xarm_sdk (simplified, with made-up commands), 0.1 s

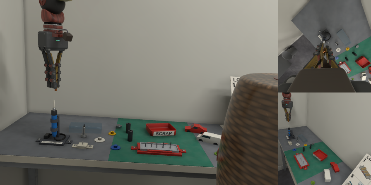R 811 13 1030, -2 0 -100, 2 -100 0, 7. Camera 97 529 1197, 54 -81 -21, -82 -56 7
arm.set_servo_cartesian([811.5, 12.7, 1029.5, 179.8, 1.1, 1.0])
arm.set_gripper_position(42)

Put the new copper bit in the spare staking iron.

arm.set_servo_cartesian([818.3, 15.0, 1005.8, 180.0, 0.1, 1.0])
arm.set_gripper_position(0)
